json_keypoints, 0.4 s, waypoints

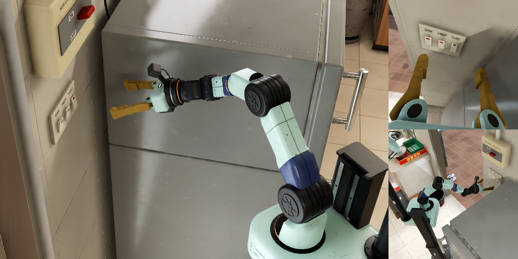R 217 -479 1354, 67 -67 -31, -70 -71 0, 100. Camera 750 572 2246, -44 -62 -64, -83 55 4
{"arm": {"points": [136.1, -399.0, 1391.7, 259.2, -436.8, 1354.4, 174.9, -521.8, 1354.1]}}

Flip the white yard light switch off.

{"done": true}
